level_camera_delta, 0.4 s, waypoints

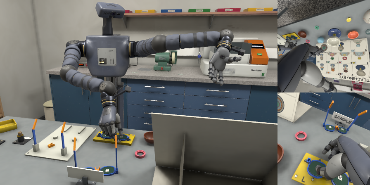R -82 428 748, 35 94 -6, -20 1 -98, 22, tips 16 21 124, 15 74 125, 6 43 74, -10 40 66, -22 39 59. L 367 151 788, -4 15 -99, 47 -87 -15, 96, tips 15 12 123, 21 -106 124, 4 -106 125, -13 -107 122, -28 -104 102. Base. Camera 462, 0 29 96, 100 0 0

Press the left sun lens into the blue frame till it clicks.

R500521499499501501503t496497502i500500500m500500500r500500500l500500500 L501503496500500500500 B500500500
